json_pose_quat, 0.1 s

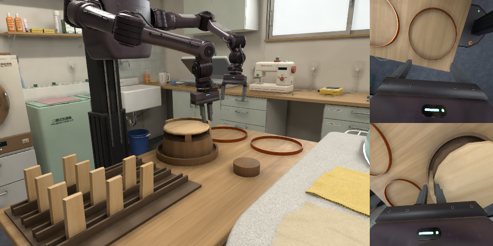R 483 46 135, 4 9 -99, -47 -88 -10, 19. L 450 357 171, 0 -21 -98, -100 -4 0, 100. Base. Camera 1020 -853 401, -57 78 -26, 81 58 -3
{"right": {"position": [0.483, 0.046, 0.135], "rotation": [0.050, -0.968, 0.244, -0.009], "gripper": 0.019}, "left": {"position": [0.450, 0.357, 0.171], "rotation": [0.075, 0.717, -0.689, 0.076], "gripper": 0.100}, "base": [0.000, 0.000, 0.000]}

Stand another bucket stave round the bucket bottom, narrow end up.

{"right": {"position": [0.482, 0.045, 0.141], "rotation": [0.049, -0.969, 0.242, -0.009]}}
